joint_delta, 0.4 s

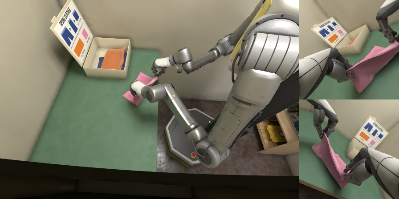R joints 11 13 -64 103 -21 -61 51, 462 67 891, 18 8 -98, 88 42 20, 1, tips 16 36 134, 25 51 135, 2 54 137, -11 50 131. L joints -14 24 -23 119 1 -49 21, 473 258 896, 20 -4 -98, -96 18 -20, 0, tips 17 -43 135, 26 -54 136, 7 -54 136, -11 -52 131. Torso joints 913. Base. Camera 163 632 1654, 26 -43 -87, -83 -56 3

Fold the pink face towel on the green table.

R537500512485572483469499t504532486i495483491m504488493r500502501 L544501492478526440507500t504466483i494520490m498513493 B500500500
